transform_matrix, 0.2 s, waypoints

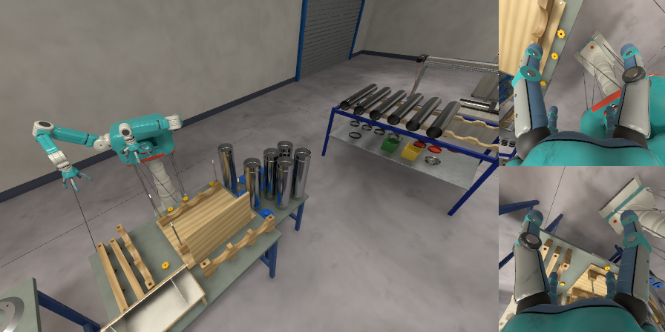R 303 -455 551, 0 0 -100, 0 100 0, 126, tips 0 -73 123, 72 0 123, 0 72 123, -72 0 123. L 353 -54 639, 0 0 -100, 0 -100 0, 126, tips 0 73 123, 73 0 123, 0 -73 123, -73 0 123. Base. Camera 1717 118 1464, -69 33 -64, 47 88 -4
right matrix: -1.000 0.000 -0.001 0.303 0.000 1.000 0.000 -0.455 0.001 0.000 -1.000 0.551; gripper: 0.126; thumb: 0.000 -0.073 0.123; index: 0.072 0.000 0.123; middle: 0.000 0.072 0.123; ring: -0.072 0.000 0.123
left matrix: 1.000 0.000 -0.003 0.353 0.000 -1.000 -0.001 -0.054 -0.003 0.001 -1.000 0.639; gripper: 0.126; thumb: 0.000 0.073 0.123; index: 0.073 0.000 0.123; middle: 0.000 -0.073 0.123; ring: -0.073 0.000 0.123
base: 0.000 0.000 0.000

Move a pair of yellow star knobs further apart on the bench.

right matrix: -1.000 0.000 0.003 0.301 0.000 1.000 0.001 -0.455 -0.003 0.001 -1.000 0.551
left matrix: 1.000 0.000 0.000 0.352 0.000 -1.000 0.000 -0.054 0.000 0.000 -1.000 0.639
base: 0.014 -0.001 0.028
